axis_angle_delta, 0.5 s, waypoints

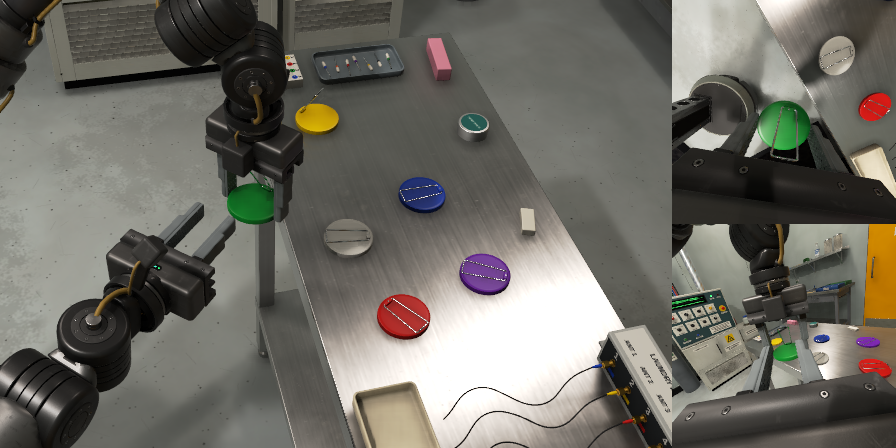R 474 279 180, -3 100 -3, 100 3 0, 33. L 468 378 132, 0 0 -100, 100 -2 0, 68. Camera 922 -295 948, -31 61 -73, 87 50 5

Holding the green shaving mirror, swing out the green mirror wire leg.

right position: -0.1 -1.9 -2.3; rotation: -0.99 -0.05 0.13 3.4
left position: -1.1 18.7 -4.2; rotation: 0.01 0.00 -1.00 27.0; gripper: 5.8
